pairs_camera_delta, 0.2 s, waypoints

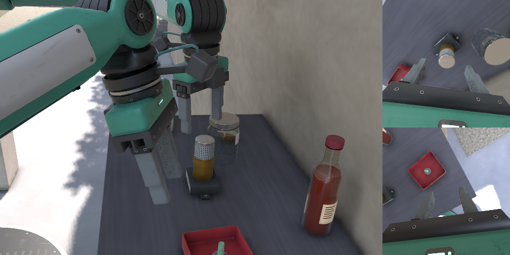R -32 69 525, 25 90 35, -22 41 -89, 51. L 22 -15 811, 2 92 40, 69 -31 66, 80. Base. Camera 495, 4 -90 -44

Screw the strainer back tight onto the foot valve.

R: position x=+0 y=-1 z=+0 rotation rx=-0.1 ry=+0.0 rz=+0.0 | L: position x=-29 y=-32 z=+3 rotation rx=-2.6 ry=-2.6 rz=-6.3 | base forward=+0 left=+0 turn_left=+0.0
